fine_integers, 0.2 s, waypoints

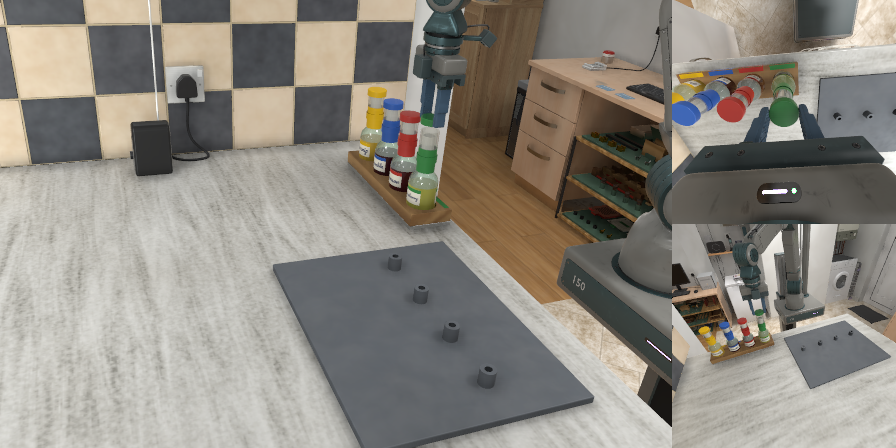R 384 -313 219, 0 -1 -100, -1 100 -1, 41. Camera 961 712 603, -32 -82 -47, -94 33 6
38359,-31333,21933,-217,31392,-95,4129

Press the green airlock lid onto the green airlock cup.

38327,-31542,21382,-40,31362,-96,3118
